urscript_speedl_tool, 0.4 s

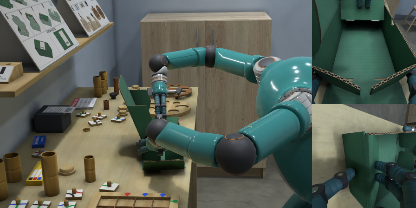R 2 576 1680, 2 78 -62, 1 -62 -78, 32, tips 0 -24 145, 12 25 147, -12 26 147. L 3 601 1477, 3 57 82, 100 1 -4, 126, tips 0 78 144, 12 -81 143, -12 -73 145. Base. Camera 635, -1 29 96, 100 3 0

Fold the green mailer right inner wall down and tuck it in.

speedl(in_tool([0.000, -0.027, 0.028, -0.18, -0.01, -0.02]), a=5) # right
rq_move(195) # right
set_thumb([0.000, 0.000, 0.000]) # right
set_index([0.000, -0.004, 0.001]) # right
set_middle([0.000, -0.003, 0.002]) # right
speedl(in_tool([0.000, 0.000, 0.000, 0.00, 0.00, 0.00]), a=5) # left
rq_move(7) # left
set_thumb([0.000, 0.000, 0.000]) # left
set_index([0.000, 0.000, 0.000]) # left
set_middle([0.000, 0.000, 0.000]) # left
set_base([0.000, 0.000, 0.000])
